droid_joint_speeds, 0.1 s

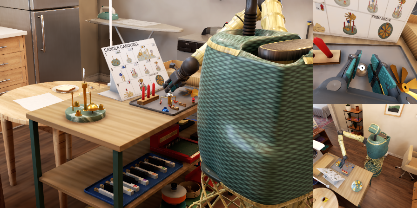R joints 128 43 28 122 32 46 112, 775 -269 57, 73 -3 -68, -5 -100 0, 28. Torso joints 586. Base. Camera -852 1111 708, 74 -59 -33, -62 -79 2

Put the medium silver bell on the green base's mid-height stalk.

[0.00, 0.00, 0.00, 0.00, 0.00, 0.00, 0.00, 1.00, 0.000, 0.000, 0.000, 0.00]
